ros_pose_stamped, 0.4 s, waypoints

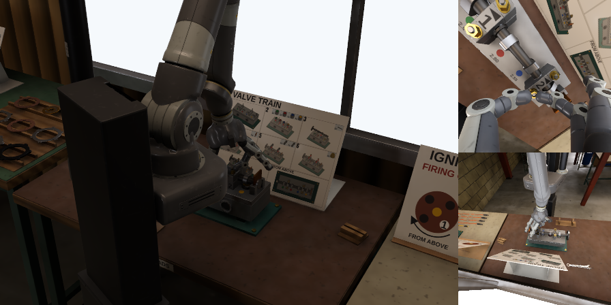R 371 170 161, 16 -5 -98, 92 -34 17, 6, tips 0 -17 158, 30 100 174, 0 12 160, -30 102 173. Base. Camera -540 -968 1078, 53 68 -51, 79 -62 0
pose: {position: {x: 0.3711, y: 0.1698, z: 0.1608}, orientation: {x: 0.818, y: 0.568, z: 0.052, w: 0.070}}
gripper: {position: 0.0058}
thumb: {thumb_x: 0.0000, thumb_y: -0.0170, thumb_z: 0.1581}
index: {index_x: 0.0303, index_y: 0.1005, index_z: 0.1738}
middle: {middle_x: 0.0000, middle_y: 0.0121, middle_z: 0.1601}
ring: {ring_x: -0.0303, ring_y: 0.1017, ring_z: 0.1735}
base: {forward: 0.0000, left: 0.0000, turn_left: 0.000}

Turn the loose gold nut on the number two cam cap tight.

pose: {position: {x: 0.3714, y: 0.1680, z: 0.1607}, orientation: {x: 0.973, y: 0.217, z: 0.020, w: 0.082}}
gripper: {position: 0.0000}
thumb: {thumb_x: 0.0000, thumb_y: -0.0116, thumb_z: 0.1553}
index: {index_x: 0.0303, index_y: 0.0942, index_z: 0.1762}
middle: {middle_x: 0.0000, middle_y: 0.0047, middle_z: 0.1563}
ring: {ring_x: -0.0303, ring_y: 0.0977, ring_z: 0.1755}
